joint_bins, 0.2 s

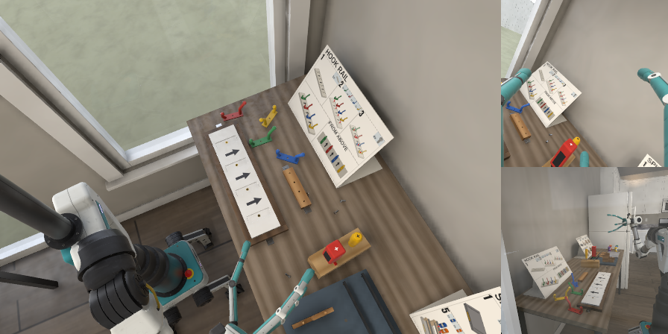R joints 10 46 66 129 -79 82 -100, 409 -366 448, 89 44 -7, 44 -90 3, 175, tips 0 -96 200, 83 48 200, -83 48 200. Torso joints 277. Base. Camera 350 -448 1176, 15 40 -90, 85 -51 -9

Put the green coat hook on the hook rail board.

128 128 128 128 128 128 129 255 128 130 128 126 127 128 130 127 128 128 128 128 128
